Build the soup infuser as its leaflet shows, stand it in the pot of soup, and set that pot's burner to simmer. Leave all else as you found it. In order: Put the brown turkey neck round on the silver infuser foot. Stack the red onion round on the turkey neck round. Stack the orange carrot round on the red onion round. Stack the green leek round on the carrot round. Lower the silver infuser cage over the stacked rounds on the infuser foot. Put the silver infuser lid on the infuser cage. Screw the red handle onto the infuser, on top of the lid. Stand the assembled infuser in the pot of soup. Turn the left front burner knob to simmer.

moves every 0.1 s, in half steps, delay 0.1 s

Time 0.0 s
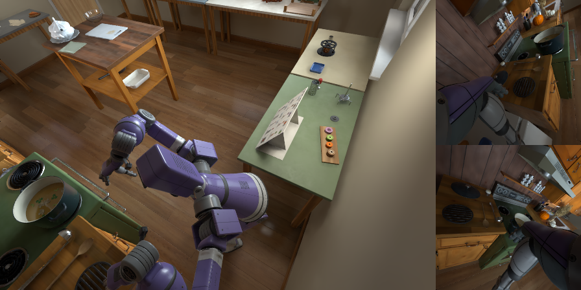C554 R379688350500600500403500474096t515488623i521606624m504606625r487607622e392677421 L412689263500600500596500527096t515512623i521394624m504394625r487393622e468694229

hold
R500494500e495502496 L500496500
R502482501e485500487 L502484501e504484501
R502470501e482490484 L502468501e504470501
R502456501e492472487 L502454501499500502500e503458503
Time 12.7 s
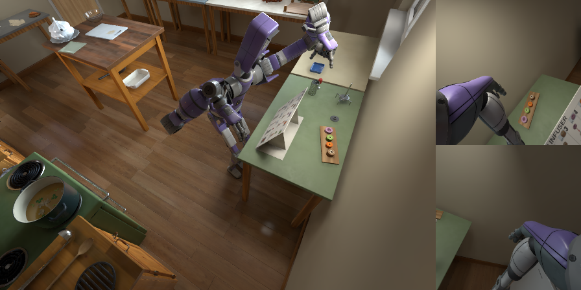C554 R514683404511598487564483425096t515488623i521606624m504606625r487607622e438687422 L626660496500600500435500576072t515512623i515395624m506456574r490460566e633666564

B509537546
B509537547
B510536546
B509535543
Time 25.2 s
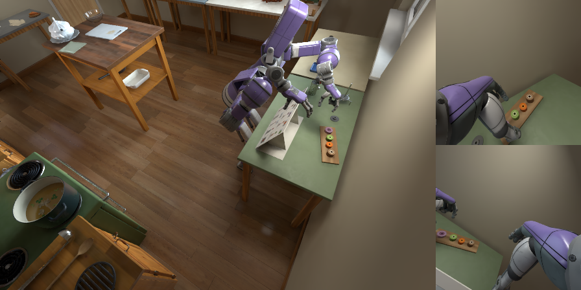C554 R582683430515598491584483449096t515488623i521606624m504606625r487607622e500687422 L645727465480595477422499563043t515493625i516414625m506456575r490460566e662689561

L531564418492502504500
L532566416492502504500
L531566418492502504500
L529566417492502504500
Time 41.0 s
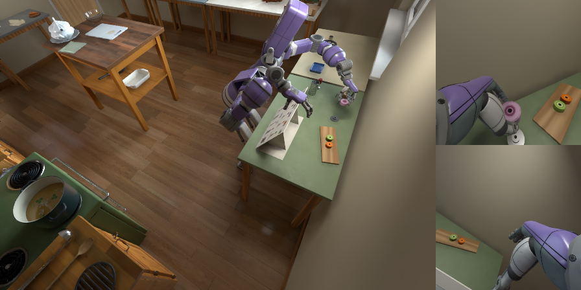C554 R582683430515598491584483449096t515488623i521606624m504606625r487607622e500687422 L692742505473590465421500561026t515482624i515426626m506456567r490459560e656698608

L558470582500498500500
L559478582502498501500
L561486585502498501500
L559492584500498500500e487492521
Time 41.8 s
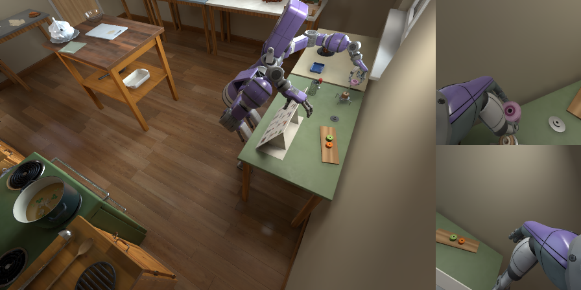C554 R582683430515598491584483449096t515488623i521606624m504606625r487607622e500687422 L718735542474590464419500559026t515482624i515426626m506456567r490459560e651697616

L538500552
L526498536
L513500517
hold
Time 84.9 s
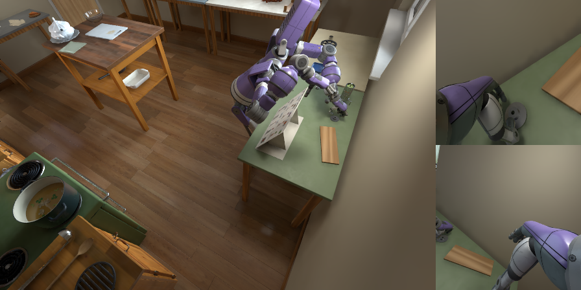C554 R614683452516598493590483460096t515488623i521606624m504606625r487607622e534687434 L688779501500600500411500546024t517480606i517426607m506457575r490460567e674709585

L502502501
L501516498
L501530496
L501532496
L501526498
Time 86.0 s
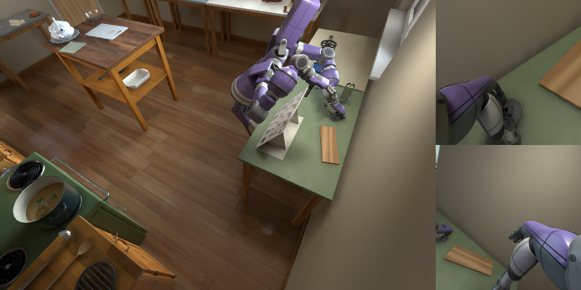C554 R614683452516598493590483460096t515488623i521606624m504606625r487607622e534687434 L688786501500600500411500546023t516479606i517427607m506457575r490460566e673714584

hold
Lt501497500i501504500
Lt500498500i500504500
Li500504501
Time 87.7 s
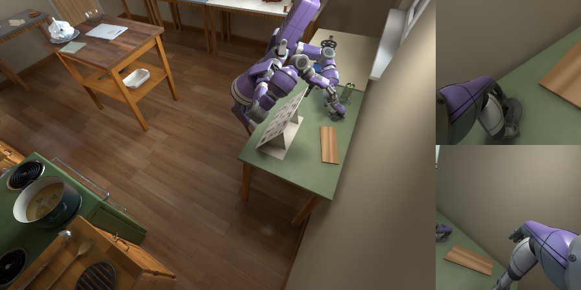C554 R614683452516598493590483460096t515488623i521606624m504606625r487607622e534687434 L688785501500600500411500546011t518472606i518436608m506456567r490459559e673714584

L500498500
L500484500
L502466501e506474506
L504444506500498500500
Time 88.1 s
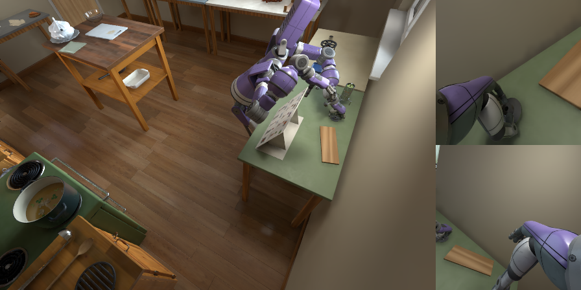C554 R614683452516598493590483460096t515488623i521606624m504606625r487607622e534687434 L688783501500600500411500546010t518471606i518436608m506456565r490459558e674711584

L508430515500494500500
L513422525500492500500
L518418535500488500500e509452537
L523418545500486500500e507450538
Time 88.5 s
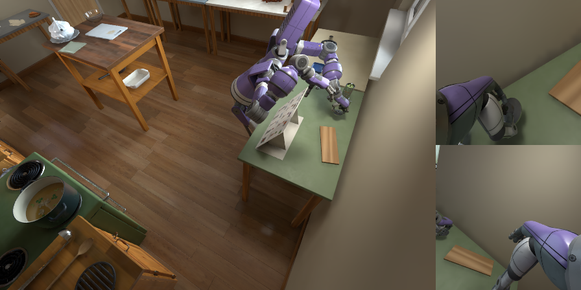C554 R614683452516598493590483460096t515488623i521606624m504606625r487607622e534687434 L691768505500600500409500542010t518471606i518436608m506456565r490459558e676702590

L527416553500484500500e504450546
L530416556502482501500
L530420556502480501500m500499499r500499499
L533422561500480500500
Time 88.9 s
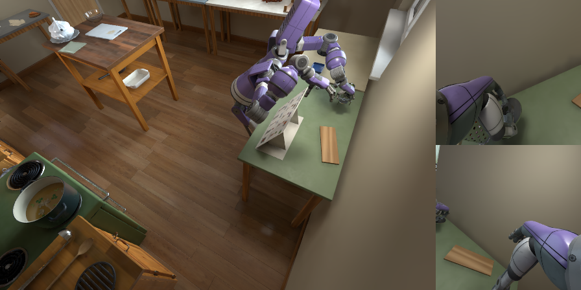C554 R614683452516598493590483460096t515488623i521606624m504606625r487607622e534687434 L697750516500600500404500529010t518471606i518436608m506456565r490459558e676693601

L535432568500480500500
L540448576502480501500e489470553
L544460586502478501500e486480563
L545482588500480500500e483490564
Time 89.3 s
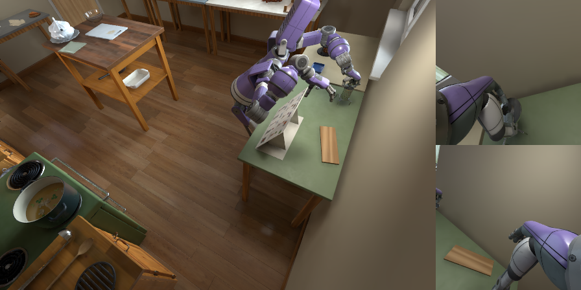C554 R614683452516598493590483460096t515488623i521606624m504606625r487607622e534687434 L705736532500600500401500514011t518471606i518436608m506455564r490458557e674687613

L546498591500480500500
L544506584500482500500
L537514573502484501500
L528514555502488501500
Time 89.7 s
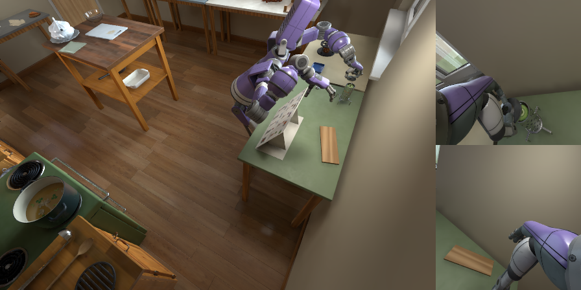C554 R614683452516598493590483460096t515488623i521606624m504606625r487607622e534687434 L715736550500600500400500500011t518471606i518436608m506455564r490458557e670688625

L520510536500492500500
L511504518
hold
hold
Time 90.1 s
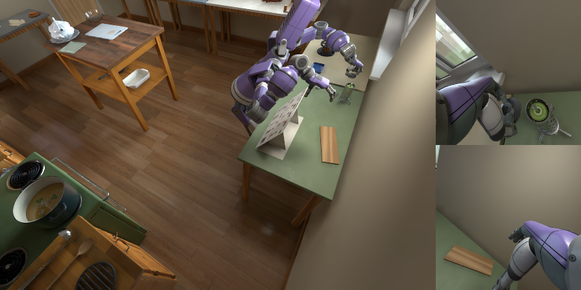C554 R614683452516598493590483460096t515488623i521606624m504606625r487607622e534687434 L718738557500600500400500495011t518471606i518436608m506455564r490458557e669689628

hold
hold
L497502482501500498500
L493504462503500499500
L494506448503500497500e519496456
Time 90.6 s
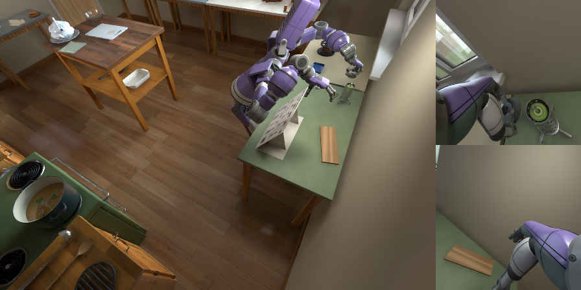C554 R614683452516598493590483460096t515488623i521606624m504606625r487607622e534687434 L718738555500600500400500495011t518471606i518436608m506455564r490458557e671690625

L494506446503500497500e517494453
L494508460e512500464
L495510477501500498500e506500475
L499516491
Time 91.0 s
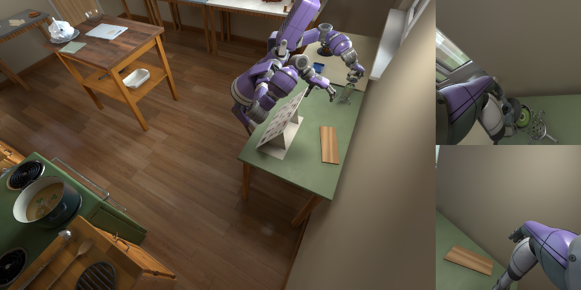C554 R614683452516598493590483460096t515488623i521606624m504606625r487607622e534686434 L717740545502600502400502495011t518471606i518436608m506455564r490458557e673689616

L501516498
L500518500
L500516500
L500516500
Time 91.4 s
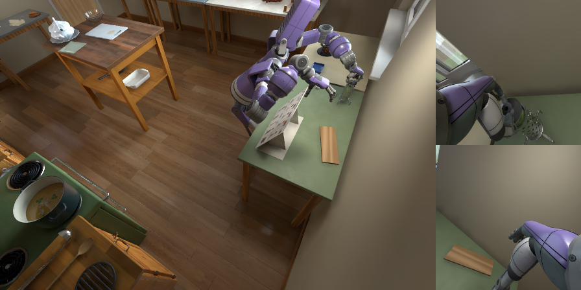C554 R614683452516599493590483460096t515488623i521606624m504606625r487607622e534686434 L716744544502600502400502495011t518471606i518436608m506455564r490458557e673691616

L500518500
L500520500
L500518500
hold
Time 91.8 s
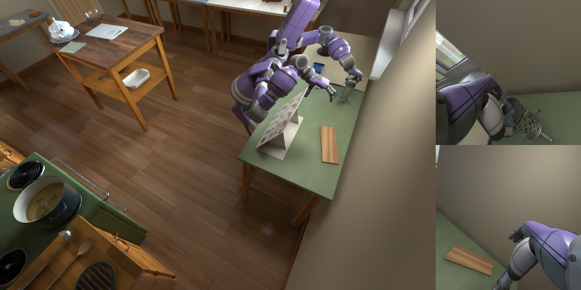C554 R614683452516598493590483460096t515488623i521606624m504606625r487607622e534686434 L716748544502600502400502495011t517471606i518436608m506455564r490458557e674693616

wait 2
L500500500t499499500i500503499
Lt500500499i500501500
Lt500501500i500499500
Lt500502500i500498500
Lt500503500i500497500
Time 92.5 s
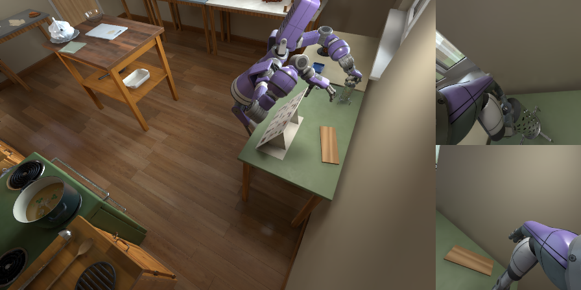C554 R614683452516598493590483460096t515488623i521606624m504606625r487607622e534686434 L717748544502600502400503495013t517473606i518434609m506455564r490458557e674693616

Lt500503500i500497500
Lt499504500i499495499m500501504r500501503
Lm500500506r500501505
Li499498499m500500506r500502506
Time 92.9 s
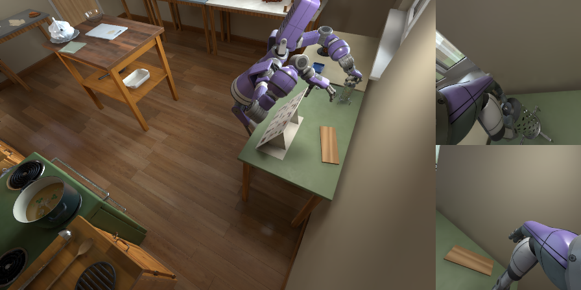C554 R614683452516598493590483460096t515488623i521606624m504606625r487607622e534686434 L717748544502600502400503495019t517477606i517429608m506456567r490459560e674693616

Lm500500506r500501505
Lr500501504
Lm500500503
hold
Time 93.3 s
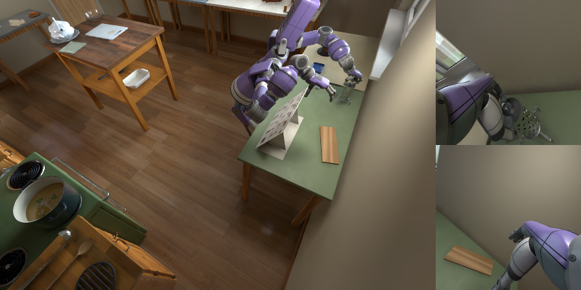C554 R614683452516598493590483460096t515488623i521606624m504606625r487607622e534686434 L717748544502600502400503495020t516477606i517429607m506456574r490460566e674693616

Lm500500501r500500501
hold
L500494500
L500480500
L500464500
L500452500
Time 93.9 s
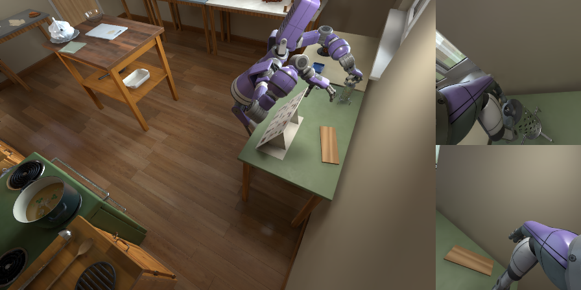C554 R614683452516598493590483460096t515488623i521606624m504606625r487607622e534686434 L717744544503600502400503495020t516477606i517429607m506456574r490460566e673691616

L498452499
L500462500e499480502
L500476500e500484500
L500490500e500494500
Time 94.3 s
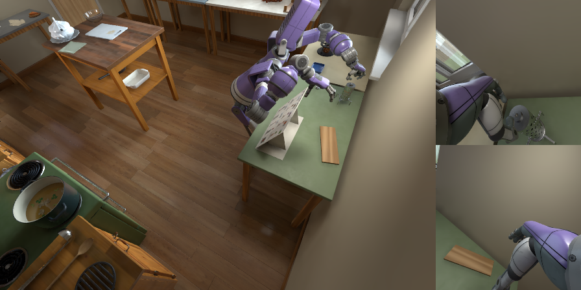C554 R614684452516599493590483460096t515488623i521606624m504606625r487607622e535687433 L716737544502600502400502495020t516477606i517429607m506456574r490460566e673688616

Le499492496
hold
hold
hold
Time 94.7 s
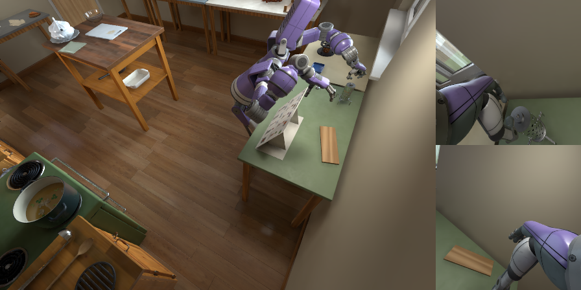C554 R614684452516599493590483460096t515488623i521606624m504606625r487607622e534686434 L716736544502600502400502495020t516477606i517429607m506456574r490460566e673687616

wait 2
Lt501502504i500497506m500500504
Lt501510513i501486515m499495523
Lt501523517i503474516m498476542
Lt499529512i506474510m499446544
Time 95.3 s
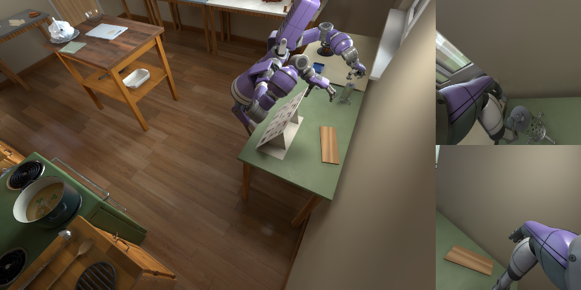C554 R614683452516598493590483460096t515488623i521606624m504606625r487607622e534686434 L716736544502600502400503495031t518483615i517419619m506455589r490460566e673687616

Lt500524504i506481502m499445527
Lt498513500m502463508
Lt498506499i502496499m502483500
hold
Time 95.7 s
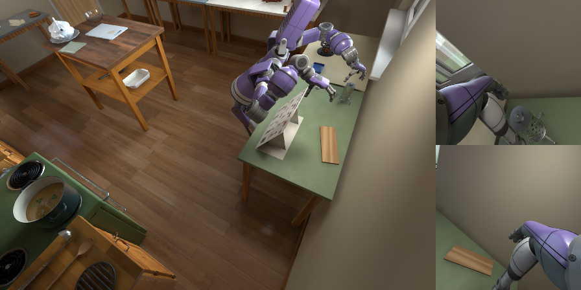C554 R614683452516598493590483460096t515488623i521606624m504606625r487607622e534686434 L716736544502600502400503495096t516511623i523395624m505398625r490460566e673687616

hold
L492502512500494500500t500498501i500507501m500504500
L481506525500486500500t500492501i500513501m500510500
L469510538499478502500t500489501i500516501m500512500
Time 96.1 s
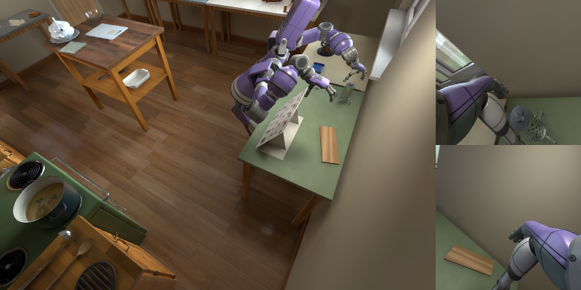C554 R614683452516598493590483460096t515488623i521606624m504606625r487607622e534686434 L715736546502600502400503492096t515512623i524398625m506396625r490460566e673687618

L458514552497472501500t500486501i500513500m500512500
L454516559498468499500i500513500m500512500
L450518564499464502500i500506500m500512500
L449518566499464502500t500497498i500506500m500511500
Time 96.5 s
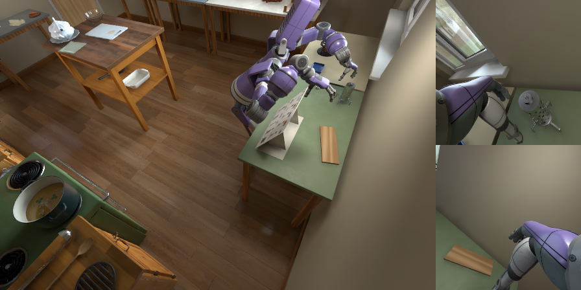C554 R614683452516598493590483460096t515488623i521606624m504606625r487607622e534686434 L706739558502600501405502470067t515496626i524417625m506412625r490460566e670690626

L449518566499464502500t500492499m500505500e484506535
L447518567499464502500t500498500i500501500m501500500e483504534
L449516566499464502500t500496500i500504500m500503500r500500499e481498532
L449516566499462502500i500501500m500502500r500499500e480490536
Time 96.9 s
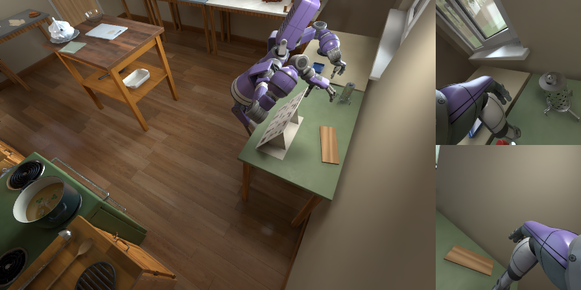C554 R614683452516598493590483460096t515488623i521606624m504606625r487607622e534687434 L695743572501600500416501446057t515492624i523420625m507419625r490460566e666691634

L450522564499464502500t500495500r500499500e479488533
L454538557501468503500t500499500r500500501e482502530
L464552545499476502500t500495500i500502500m500502500r500500499e485514520
L478556529499484502500t500498500i500499500m500499500r500501500
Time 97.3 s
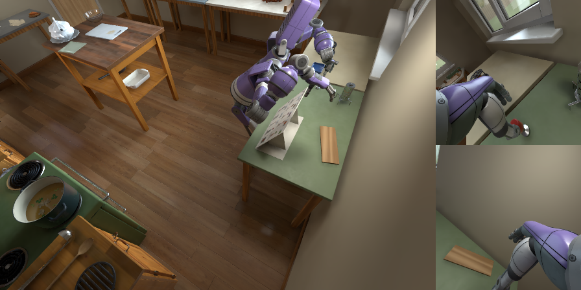C554 R614683452516598493590483460096t515488623i521606624m504606625r487607622e534687434 L685750585500600500432500427052t515488624i523421625m506421625r490459566e662691641

L492542510t500496500i500501500m500501500
L499522502t500499500i500499500m500499500
hold
hold
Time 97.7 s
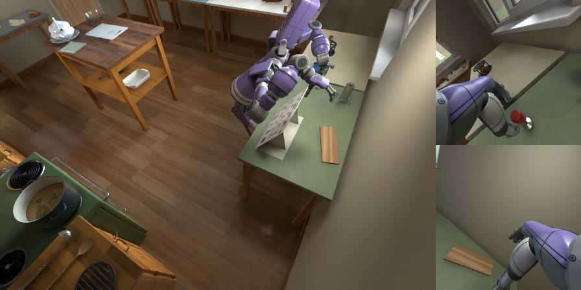C554 R614683452516598493590483460096t515488623i521606624m504606625r487607622e534687434 L683757588500600500435500424049t515485624i523421625m506421625r490460566e662693641

hold
L501512498t500495500i500505500m500505500
L501524498
L501532498t500495500i500505500m500505500
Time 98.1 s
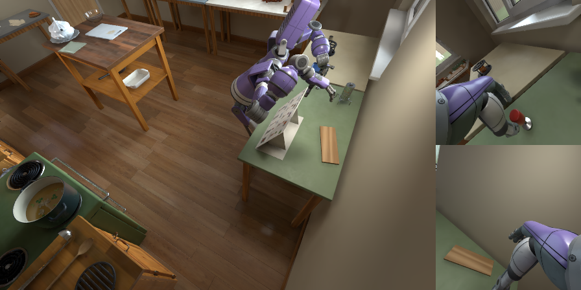C554 R614683452516598493590483460096t515488623i521606624m504606625r487607622e534687434 L683760587500600500435500424042t515482625i523425625m506425625r490460566e662694640

L502532501t500496500i500505500m500505500
L502530501t500496500i500505500m500505500
L502524501t500496500i500504500m500505500
L500514500t500496500i500504500m500505500
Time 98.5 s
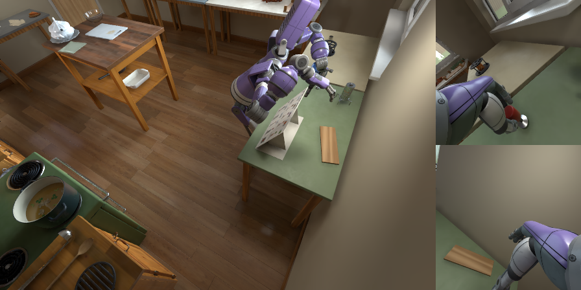C554 R614683452516598493590483460096t515488623i521606624m504606625r487607622e534687434 L684766587500600500435500424032t515477625i523430625m506430625r490460566e663697639

Lt500495500i500504500m500505500
Lt500495500i500504500m500505500
Lt500499500i500505500m500505500
Li500505500m500500499
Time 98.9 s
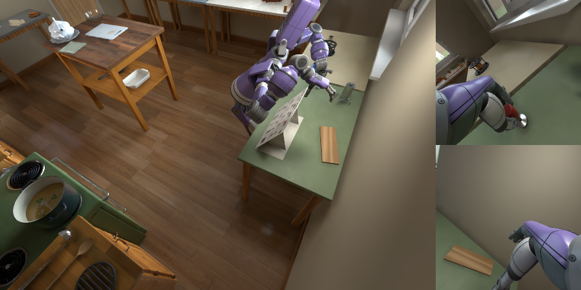C554 R614683452516598493590483460096t515488623i521606624m504606625r487607622e534687434 L683767587500600500435500424025t515475625i524435625m506435626r490460566e663697639

Lt500500499i500505500m500499499
Lt500492498i500501499m500504499
Lt501481495i499505498m500509498r500499498
L500498500t501482496r500500497
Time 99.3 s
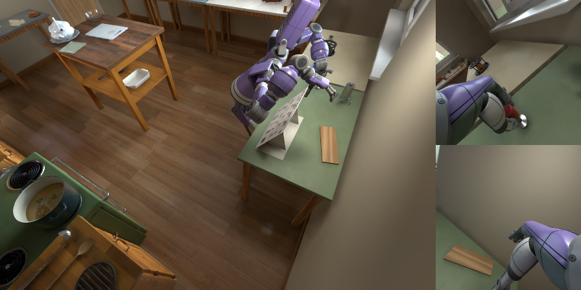C554 R614683452516598493590483460096t515488623i521606624m504606625r487607622e534687434 L683767587500600500435500424023t515474624i524437625m506436625r490460566e663697639

L501484498t501482496i499507498m499509497r500500497
L501466496t502481495i499509498m499511496r500500497
L505446491500498500500t502479494i498510497m499512495r500500497
L512434483500494500500r500500497e509468484
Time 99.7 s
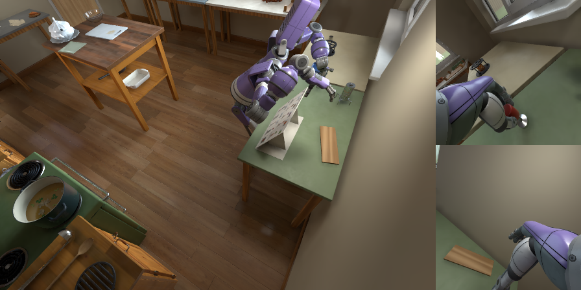C554 R614683452516598493590483460096t515488623i521606624m504606625r487607622e534687434 L684760586500600499436500423022t516473624i524437625m506436626r490460562e663695640

L521430469502488501500t502476492i498511496m500513494r500500497e522456463
L527432454502484501500t502473491i498512496m500514494r500499497e529438442
Re495498503 L534432440500482500500t502471489i498513495m500515493r500499497e530426426
L540436435500480500500t502472490e523418417
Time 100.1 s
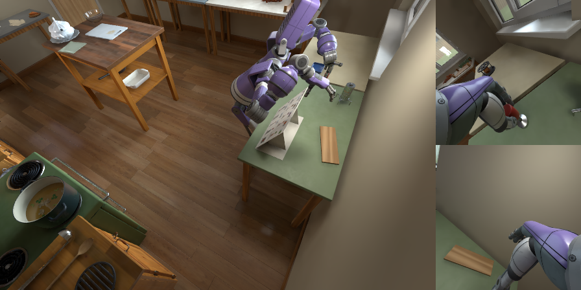C554 R614683452516598493590483460096t515488623i521606624m504606625r487607622e534686434 L690745577500600500445500417022t516473624i523437625m506436625r490459558e668682628

L541440433500478500500r500499498e514418410
L541436431500478500500e505420407
L541436431500478500500e500436410
L541438433499478497500e499456413
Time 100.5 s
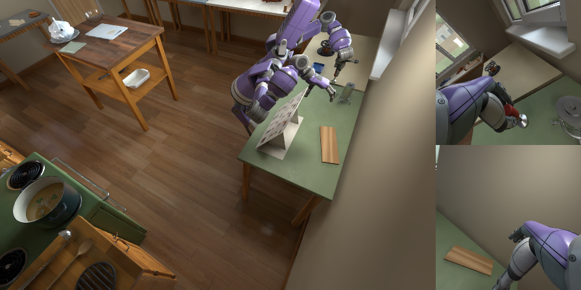C554 R614683452516598493590483460096t515488623i521606624m504606625r487607622e534687434 L698732562499600500459500409022t516473624i523437625m507436625r490458556e670666609

L539442437499480497500e494462414
L534450446500484500500e492474426
L526460458500488500500e494486441
L517476472501492498500
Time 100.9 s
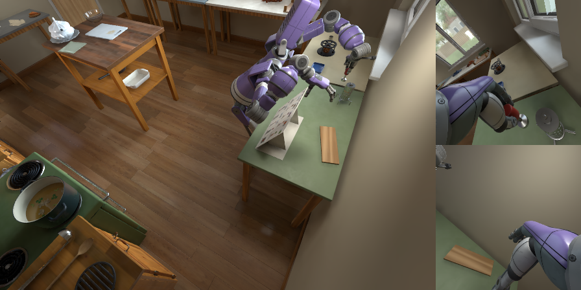C554 R614683452516598493590483460096t515488623i521606624m504606625r487607622e534687434 L705721550499600500471500404022t516473624i523437625m507436625r490458556e668660592

L508488488499496497500
L501496496498498499500
hold
hold
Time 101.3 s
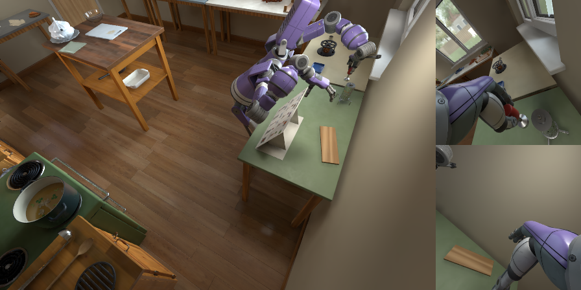C554 R614683452516598493590483460096t515488623i521606624m504606625r487607622e534687434 L706719548500600500474500404022t516473624i523437625m507436625r490458556e668660590

L514500496
L528502490502500501500
L538506485503500503500
L543508483
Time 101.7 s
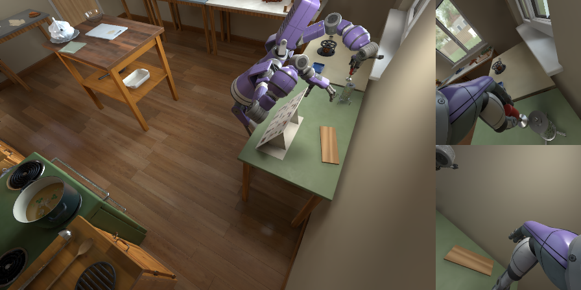C554 R614683452516598493590483460096t515488623i521606624m504606625r487607622e534687434 L712720547499600501474500403022t516473624i523437625m507436625r490458556e669663586

L534510486501500503500
L521510492
L511512497
L503512499
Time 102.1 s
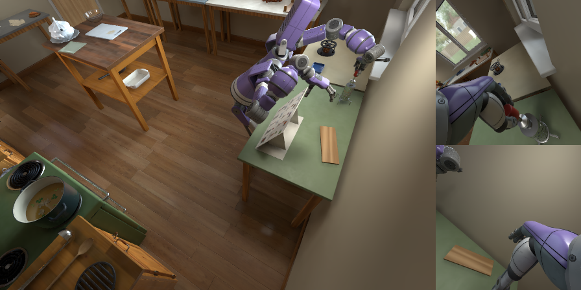C554 R614683452516598493590483460096t515488623i521606624m504606625r487607622e534687434 L717722544497600501474501403022t516473624i523437625m507436625r490458556e670666580

L500512500
L500510500
hold
Li499512496m499515493r500499500
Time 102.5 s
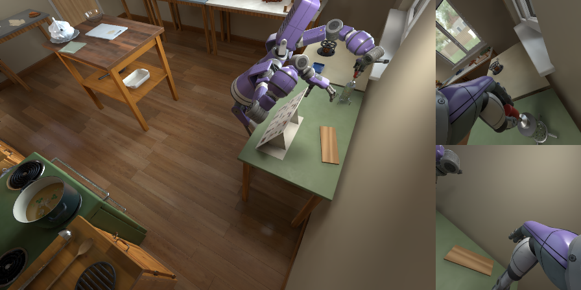C554 R614683452516598493590483460096t515488623i521606624m504606625r487607622e534687434 L717724544498600501474501403021t515473624i524438625m507436625r490457556e670667580

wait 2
L501502503500522500500
L502504501500546500500e497478535
L500506500500572500500
L500506500500592500500
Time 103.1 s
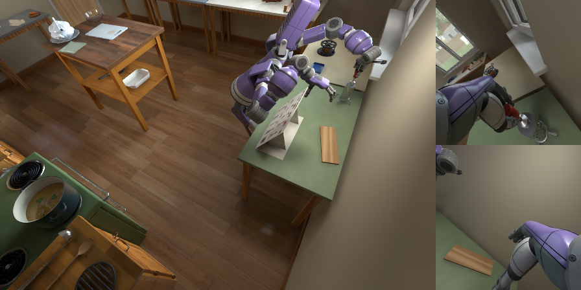C554 R614683452516598493590483460096t515488623i521606624m504606625r487607622e534687434 L717724544498600502452501412021t515473624i524438625m507436625r490457556e670664588

L499506502500602500500e496484591
L499506502500604500500
L499506502500604500500
L499506502502602501500e495534601
